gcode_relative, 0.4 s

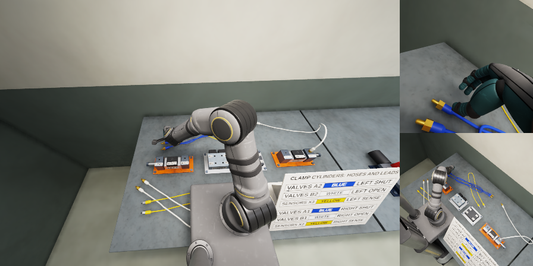R 450 323 915, 7 28 -96, 99 10 10, 24, tips 13 21 105, 20 57 105, 6 57 105. Base. Camera 13 155 1543, 59 -3 -81, -6 -100 0

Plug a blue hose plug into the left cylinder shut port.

G91 G1 X2.0 Y7.1 Z-24.9 A-0.1 B0.0 C2.2 S24.1
